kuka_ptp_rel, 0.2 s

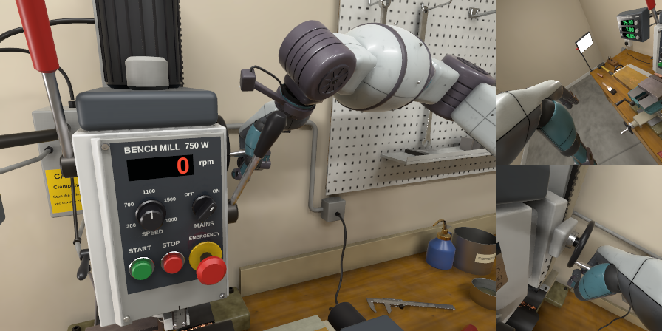R joints 52 119 -4 114 84 -98 107, 522 -637 408, 12 -1 -99, 0 -100 1, 0, tips 47 78 128, 30 53 76, 8 50 80. L joints 155 22 -72 102 89 -107 79, 598 -71 559, 0 0 -100, -100 0 0, 119, tips 21 13 152, 30 -130 154, 6 -130 154. Torso joints 352. Camera 720 -130 599, -34 -90 -27, -94 35 0

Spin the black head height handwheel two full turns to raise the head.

R: PTP_REL {A1 0.30, A2 0.36, A3 0.36, A4 -4.16, A5 0.12, A6 0.01, A7 -4.35}
R: SET_index({index_x -0.4, index_y -2.7, index_z 2.1})
L: PTP_REL {A1 0.08, A2 -0.61, A3 -0.18, A4 -0.40, A5 -0.10, A6 -0.04, A7 0.08}
